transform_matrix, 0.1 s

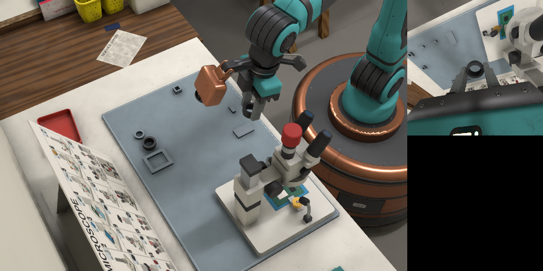R 672 122 219, 16 -1 -99, 13 99 2, 37. Camera 1164 743 1183, -30 -51 -80, -85 53 -2
matrix: -0.979 0.128 0.158 0.672 0.129 0.992 -0.005 0.122 -0.157 0.015 -0.987 0.219; gripper: 0.037

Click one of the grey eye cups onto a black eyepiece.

matrix: -0.955 0.092 0.281 0.641 0.094 0.996 -0.007 0.129 -0.281 0.020 -0.960 0.261; gripper: 0.027
